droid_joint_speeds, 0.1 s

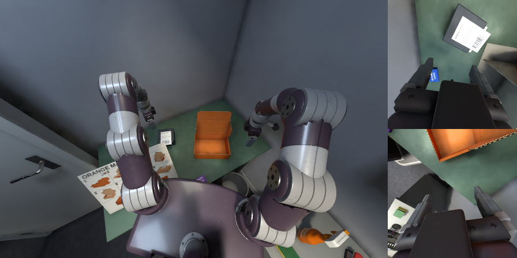R joints 2 24 22 96 0 40 -94, 458 -205 1035, -1 0 -100, 100 3 -1, 94. L joints 26 43 5 92 1 40 -80, 469 387 1001, 1 0 -100, -80 -59 -1, 82. Torso joints 792. Base. Head 12 54. Camera 15 16 1658, 57 12 -81, 20 -98 0

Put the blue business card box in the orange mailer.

[0.00, 0.00, 0.00, 0.00, 0.00, 0.00, 0.00, 0.00, 0.40, 0.37, 0.03, -0.31, -0.02, -0.06, -0.29, 0.13, 0.000, 0.000, 0.000, 0.00, 0.00, 0.00]
